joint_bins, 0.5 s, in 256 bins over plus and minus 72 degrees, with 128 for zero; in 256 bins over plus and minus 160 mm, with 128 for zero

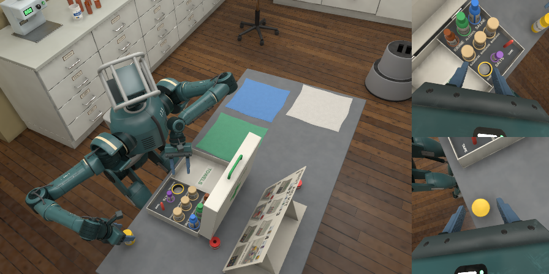R joints 100 109 -91 115 -60 91 -74, 278 -415 80, 6 49 -87, 99 -12 0, 70. L joints 115 15 -91 123 -92 65 58, 323 -88 145, 29 -41 -86, -82 -57 -1, 53. Torso joints 253. Base. Camera 991 -715 1343, -42 52 -74, 82 56 -8

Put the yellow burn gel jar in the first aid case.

131 128 122 128 126 126 127 163 133 164 128 144 135 135 126 148 129 128 128 128
